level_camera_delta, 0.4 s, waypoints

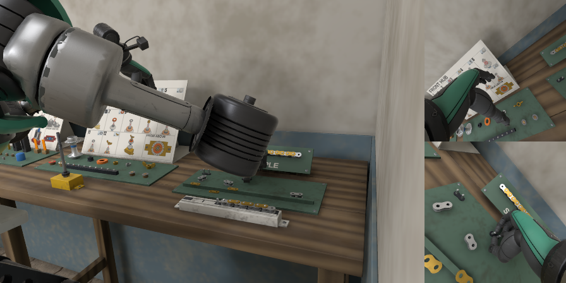R 79 369 858, 0 100 1, 17 -1 99, 2, tips 18 34 106, 18 58 107, 7 43 71, -10 40 64, -21 39 57. L -218 147 989, 0 100 0, -43 0 -90, 96, tips 15 12 123, 21 -106 124, 4 -106 125, -13 -107 122, -28 -104 102. Base. Camera 370, -2 28 96, 100 6 0

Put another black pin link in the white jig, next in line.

R499482497500500500499t500507497i501493497m500500495r500500496l501501497 L500500500 B500500500
